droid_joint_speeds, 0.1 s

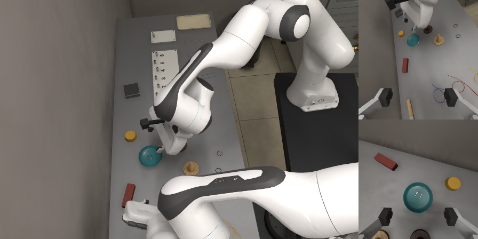R joints 17 41 29 88 111 -25 65, 680 0 940, 61 28 -74, 42 -91 0, 80. L joints -5 1 0 123 54 62 43, 620 295 1073, 16 -70 -70, -95 9 -31, 80. Camera 523 591 1944, 6 -56 -83, -100 -5 -4

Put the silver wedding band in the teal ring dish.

[-0.05, -0.01, 0.05, -0.01, 0.03, -0.02, -0.06, 0.00, 0.00, 0.02, 0.00, -0.01, 0.00, 0.00, 0.00, 0.00]
